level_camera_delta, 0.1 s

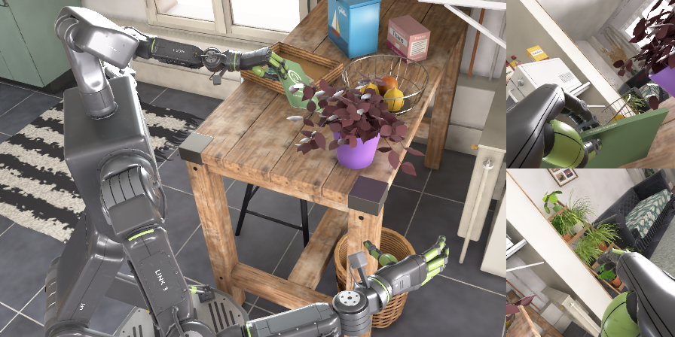R 234 832 687, 17 23 96, 98 -12 -15, 96, tips 15 -27 114, 21 121 114, 4 121 116, -12 122 112, -29 119 91. L 9 802 1341, 75 66 -8, -64 75 18, 3, tips 13 -36 123, 22 -53 124, 6 -53 124, -10 -43 56, -22 -41 51. Camera 949, -7 66 75, 99 10 0

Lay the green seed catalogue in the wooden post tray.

R500500500500500500500t500500500m500500500r500500500l500500500 L517480547491495506497t500478492i499512495m499509495r500501501l501501501
